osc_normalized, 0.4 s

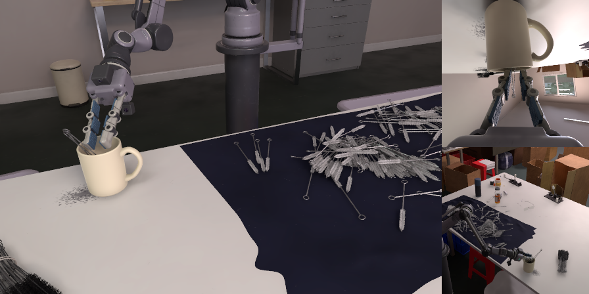R 422 -471 864, 80 -34 -50, 45 89 11, 18. Camera 1014 -448 1150, -82 29 -50, 35 94 -3

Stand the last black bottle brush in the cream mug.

[-0.188, 0.084, 0.237, 0.000, 0.000, 0.000, -0.05]
